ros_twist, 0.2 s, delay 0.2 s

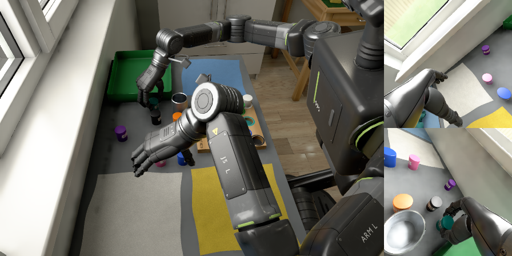R 602 -215 38, 0 0 -100, 74 67 0, 27, tips 15 24 124, 24 65 126, 6 66 125, -10 40 60, -21 39 54. L 529 143 177, 0 0 -100, -100 0 0, 96, tips 15 12 123, 21 -106 124, 4 -106 125, -13 -107 122, -28 -104 102. Base. Camera 476 502 687, -1 -67 -74, -100 1 0

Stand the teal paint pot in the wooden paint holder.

right_twist: {linear: {x: -0.001, y: 0.003, z: 0.059}, angular: {x: 0.00, y: 0.01, z: 0.13}}
right_gripper: {position: 0.012}
right_thumb: {thumb_x: 0.000, thumb_y: 0.000, thumb_z: 0.000}
right_index: {index_x: 0.000, index_y: 0.000, index_z: 0.000}
right_middle: {middle_x: 0.000, middle_y: 0.000, middle_z: 0.000}
right_ring: {ring_x: 0.000, ring_y: 0.004, ring_z: -0.005}
right_little: {little_x: 0.000, little_y: 0.000, little_z: 0.000}
left_twist: {linear: {x: 0.000, y: 0.000, z: 0.000}, angular: {x: 0.00, y: 0.00, z: 0.00}}
left_gripper: {position: 0.096}
left_thumb: {thumb_x: 0.000, thumb_y: 0.000, thumb_z: 0.000}
left_index: {index_x: 0.000, index_y: 0.000, index_z: 0.000}
left_middle: {middle_x: 0.000, middle_y: 0.000, middle_z: 0.000}
left_ring: {ring_x: 0.000, ring_y: 0.000, ring_z: 0.000}
left_little: {little_x: 0.000, little_y: 0.000, little_z: 0.000}
cmd_vel: {linear: {x: 0.000, y: 0.000}, angular: {z: 0.00}}
